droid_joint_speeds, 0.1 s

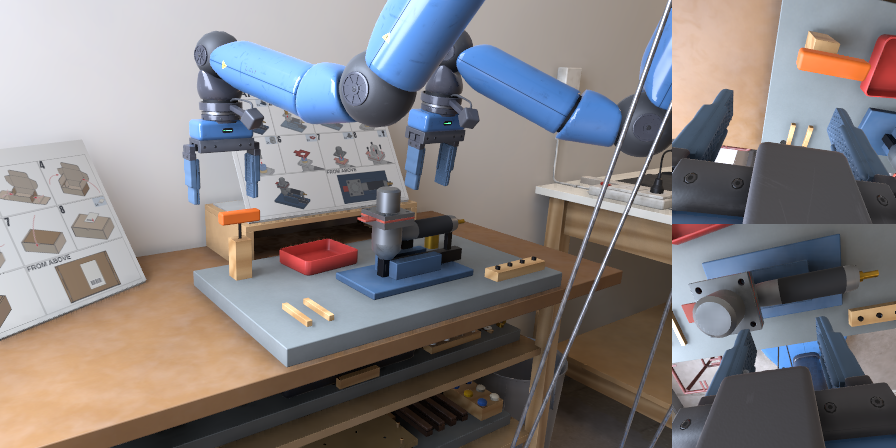R joints -37 10 106 -6 -109 36, 433 22 223, 15 -1 -99, -3 -100 0, 60. L joints 14 29 74 0 -103 -16, 589 343 203, 0 0 -100, -3 -100 0, 94. Torso joints 845. Base. Camera -311 746 419, 79 -56 -27, -57 -82 2

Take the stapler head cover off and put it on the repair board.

[-0.22, 0.41, -0.40, -0.14, 0.01, 0.16, 0.36, 0.00, 0.00, 0.01, 0.00, 0.00, 0.00, 0.00, 0.000, 0.000, 0.000, 0.00]
